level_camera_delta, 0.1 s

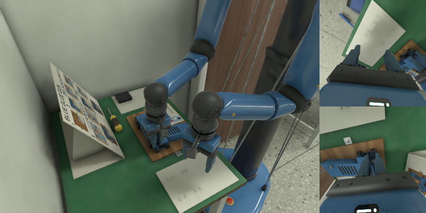R -17 594 530, 0 100 0, -88 0 -47, 18. L 115 540 402, 0 100 0, -78 0 62, 70. Base. Camera 1432, -1 62 78, 100 1 0

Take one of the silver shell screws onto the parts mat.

R500501500500500499482 L500500500 B500500500
